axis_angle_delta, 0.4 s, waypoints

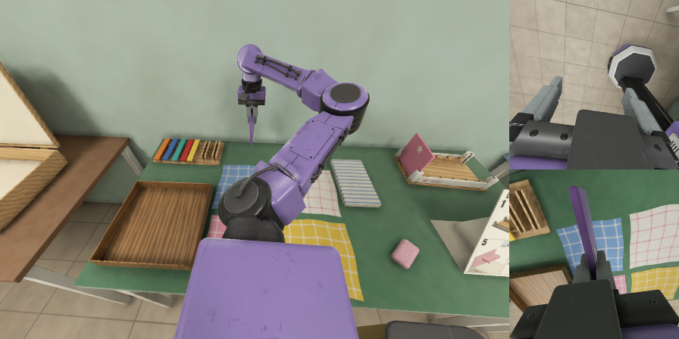R 111 -719 272, 0 0 -100, -100 0 0, 12. L 271 471 352, 0 0 -100, 0 -100 0, 94. Base. Head -86 48. Camera 57 -79 689, 5 -67 -74, -100 -7 0

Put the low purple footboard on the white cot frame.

right position: -0.1 0.0 0.1; rotation: -0.32 -0.94 -0.14 0.1; gripper: 0.0
left position: -0.2 0.0 0.0; rotation: -0.13 -0.99 -0.02 0.1
base: -12.1 0.0 -0.3
